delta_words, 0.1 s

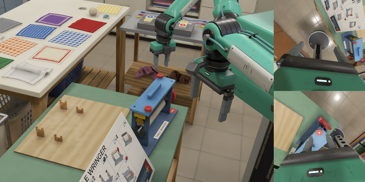R 146 722 1318, 0 100 2, 89 -1 46, 46. L 217 507 708, 0 100 0, -48 0 88, 110. Base. Camera 999, 2 55 83, 100 -4 0

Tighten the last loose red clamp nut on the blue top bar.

R right 1 up 35 tipaway 0 L right 0 tipaway 0 B500500500
